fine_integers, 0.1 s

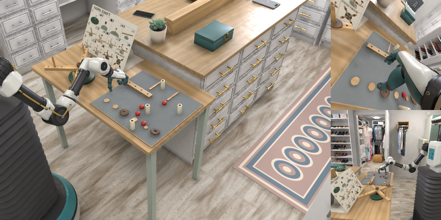R 526 -369 930, 0 0 -100, 94 -35 0, 72, tips 15 3 124, 24 90 126, 6 90 125, -10 40 66, -21 39 60. Base. Camera -628 -1217 2088, 66 32 -69, 45 -89 2
52597,-36902,92971,25794,17909,74,7178,1512,350,12438,2389,9038,12566,649,9017,12528,-953,3999,6558,-2124,3898,5953,0,0,0

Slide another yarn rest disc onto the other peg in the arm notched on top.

49253,-40807,91585,26920,16190,72,7198,1516,341,12438,2383,9073,12559,674,9040,12527,-955,4002,6573,-2106,3898,5956,-3,7,0
